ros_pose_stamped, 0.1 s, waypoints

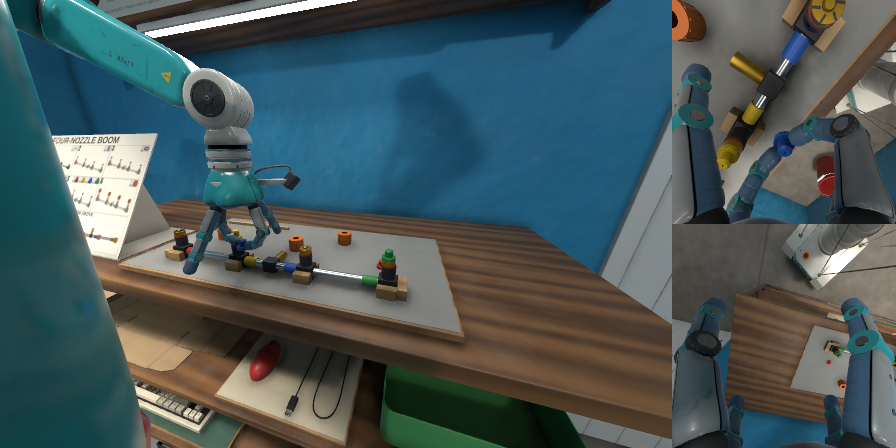R 417 -21 360, 0 0 -100, 0 100 0, 126, tips 0 -73 123, 72 0 123, 0 72 123, -72 0 123. L 259 424 77, 0 0 -100, 33 -94 0, 15, tips 0 15 111, 83 0 118, 0 -13 111, -87 0 116. Base. Head 47 19. Camera 140 68 235, 64 69 -33, 73 -68 0
right_pose: {position: {x: 0.4172, y: -0.0212, z: 0.3604}, orientation: {x: 0.000, y: -1.000, z: 0.000, w: 0.001}}
right_gripper: {position: 0.1261}
right_thumb: {thumb_x: 0.0000, thumb_y: -0.0726, thumb_z: 0.1232}
right_index: {index_x: 0.0724, index_y: 0.0000, index_z: 0.1233}
right_middle: {middle_x: 0.0000, middle_y: 0.0724, middle_z: 0.1233}
right_ring: {ring_x: -0.0724, ring_y: 0.0000, ring_z: 0.1233}
left_pose: {position: {x: 0.2592, y: 0.4238, z: 0.0767}, orientation: {x: -0.985, y: -0.170, z: -0.001, w: 0.001}}
left_gripper: {position: 0.0148}
left_thumb: {thumb_x: 0.0000, thumb_y: 0.0151, thumb_z: 0.1112}
left_index: {index_x: 0.0834, index_y: 0.0000, index_z: 0.1179}
left_middle: {middle_x: 0.0000, middle_y: -0.0131, middle_z: 0.1114}
left_ring: {ring_x: -0.0869, ring_y: 0.0000, ring_z: 0.1163}
base: {forward: 0.0000, left: 0.0000, turn_left: 0.000}
head: {pan: 0.820, tilt: 0.331}

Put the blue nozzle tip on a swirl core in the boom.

right_pose: {position: {x: 0.4178, y: -0.0212, z: 0.3601}, orientation: {x: 0.000, y: -1.000, z: 0.000, w: 0.001}}
left_pose: {position: {x: 0.3225, y: 0.3647, z: 0.0957}, orientation: {x: -0.985, y: -0.171, z: 0.000, w: 0.001}}
left_gripper: {position: 0.0006}
left_thumb: {thumb_x: 0.0000, thumb_y: 0.0115, thumb_z: 0.1091}
left_index: {index_x: 0.0790, index_y: 0.0000, index_z: 0.1200}
left_middle: {middle_x: 0.0000, middle_y: -0.0075, middle_z: 0.1081}
left_ring: {ring_x: -0.0867, ring_y: 0.0000, ring_z: 0.1165}
base: {forward: -0.0007, left: 0.0000, turn_left: 0.001}
head: {pan: 0.816, tilt: 0.333}
